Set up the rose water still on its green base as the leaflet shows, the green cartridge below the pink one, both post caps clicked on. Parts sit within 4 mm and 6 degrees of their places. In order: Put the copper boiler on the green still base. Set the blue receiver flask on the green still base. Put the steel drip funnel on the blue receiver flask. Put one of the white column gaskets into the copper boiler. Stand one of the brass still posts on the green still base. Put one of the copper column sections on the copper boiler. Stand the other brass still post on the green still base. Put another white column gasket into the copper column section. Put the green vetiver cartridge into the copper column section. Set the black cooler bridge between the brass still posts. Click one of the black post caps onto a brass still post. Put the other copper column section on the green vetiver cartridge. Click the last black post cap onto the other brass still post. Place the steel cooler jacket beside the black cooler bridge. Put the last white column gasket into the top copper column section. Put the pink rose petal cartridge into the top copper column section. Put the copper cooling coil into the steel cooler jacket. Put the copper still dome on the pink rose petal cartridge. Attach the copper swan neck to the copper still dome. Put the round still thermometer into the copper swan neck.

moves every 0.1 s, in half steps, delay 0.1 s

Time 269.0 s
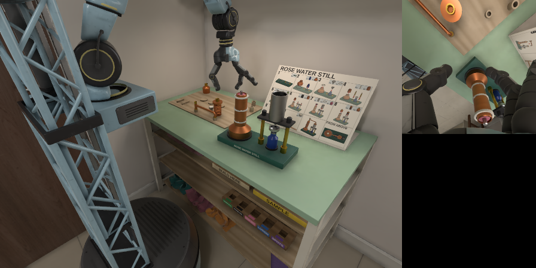C531 R528580494505600499600495494068t500454676i530621660m500545679r470624657e471420447

R474544592e531534559
R473542586i500503497
R477536574502500501500
R481530560i500503497
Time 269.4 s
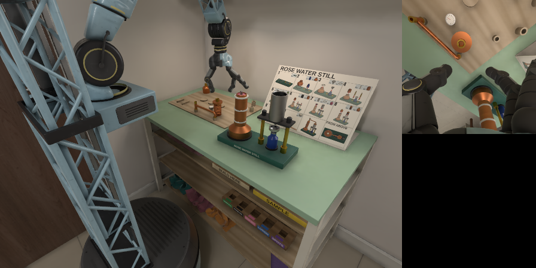C531 R523589513503600499600497494068t500453676i530620661m500545679r470624657e477427460

R488520541i500503497
R493510520i500503497
Ri500503497
Ri500503497
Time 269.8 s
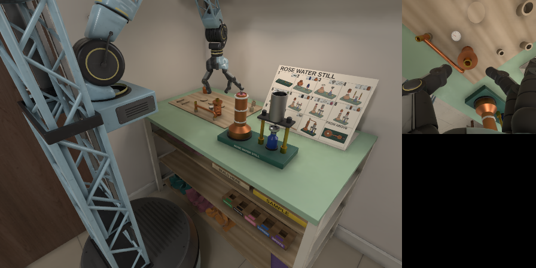C531 R520594522502600499600497494068t500453676i530617663m500545679r470624657e479431467

Ri500504496
R498502499
R498524499i500506495
R497548498
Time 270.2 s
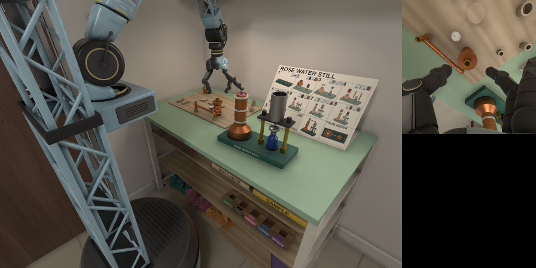C531 R520594522503600500600497494068t500453676i530615665m500545679r470624657e479431467

R497560498
R498556499i500505496
R498546499i500505496
R500534500i500505496
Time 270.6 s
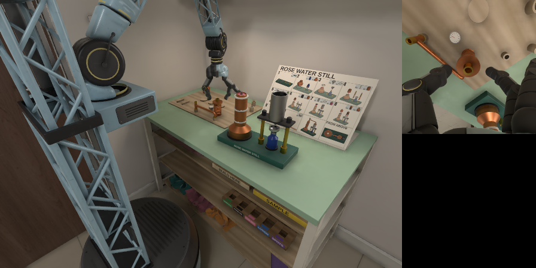C531 R519604522502600500600498494068t500453676i530618663m500545679r470624657e483437472

R500518500i500505496
hold
R500500500
hold
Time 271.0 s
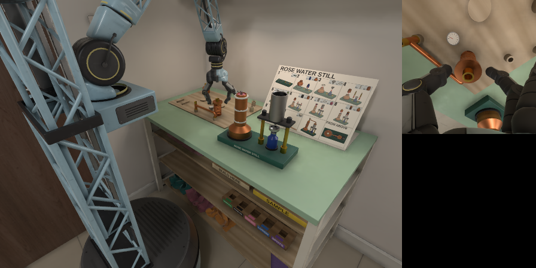C531 R520609522503600500600497494068t500453676i530623659m500545679r470624657e485439475

Ri500502498
Rt500504500m500496500
Rt500507500i500502498m500493500
Rt500510500m500490500
Rt500512500m500488500
Rt500503500i500502498m500495499r500499501
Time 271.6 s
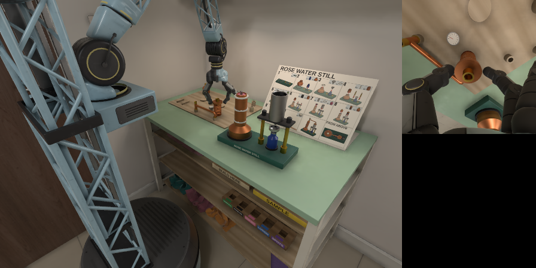C531 R519609522503600500600497494055t500460676i530622659m500538679r470624657e485439475

Rt500504499i500499501m500492498r500496504
Rt500507498i500495504m500486496r500493506
Rt500509497i500492506r500492506
R500496500t500512497i500491507m500484496r500492506
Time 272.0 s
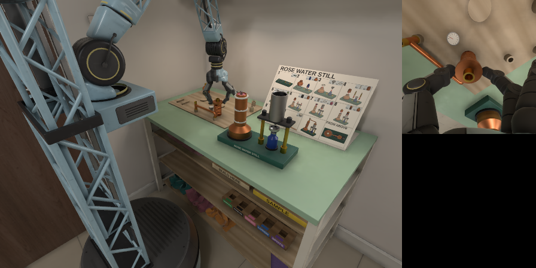C531 R519609522503600500600497494050t500461676i530619662m500535678r470620661e485439475

R500490500i500492506r500492506
R500484500t500511498i500492505r500492505
R500480500i500494504r500492505
R500474500i500495503r500492505
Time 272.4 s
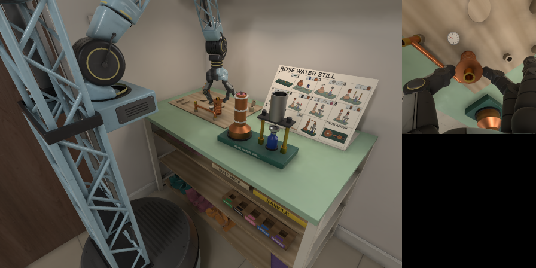C531 R520607522503600500600497494050t500462676i530608670m500535678r470610668e484438474

R500466500i500494504r500492505
R498468499i500495503r500492505
Rr500492504
hold
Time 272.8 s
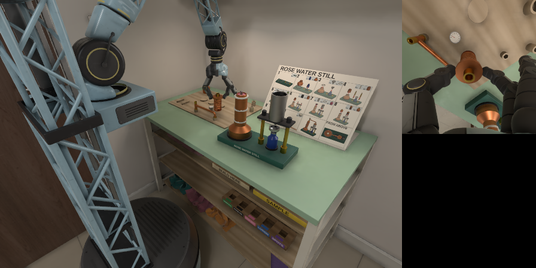C531 R519601522503600500600497494050t500462676i530603673m500535678r470601674e481435471

hold
Ri500499500r500497501
R502496497
R512480484
R523462467i500497501e502480452
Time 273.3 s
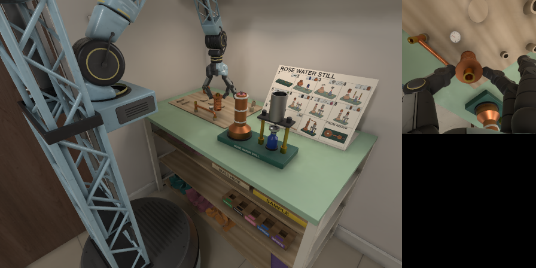C531 R519601522503600500600497494050t500462676i530601674m500535678r470595676e481435471

R534444448e498470434
R540436437i500496502e489466429
R542430431i500496501e482462428
R544426428e478464428
